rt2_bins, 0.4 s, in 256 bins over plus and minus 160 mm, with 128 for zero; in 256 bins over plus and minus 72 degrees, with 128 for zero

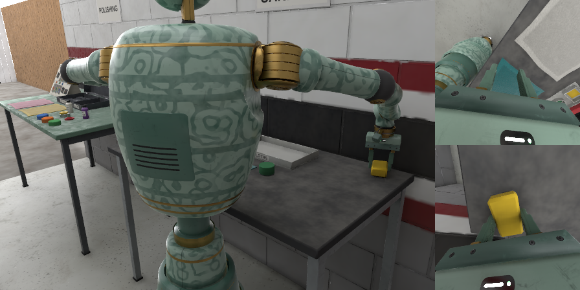R 511 -516 34, 1 1 -100, 8 100 1, 52. L 335 301 141, 1 0 -100, 100 0 1, 44. Base. Camera -796 -430 546, 87 37 -33, 38 -92 -4

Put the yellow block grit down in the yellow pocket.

0 128 127 165 128 128 128 144 128 128 128 128 128 128 153 128 128 128
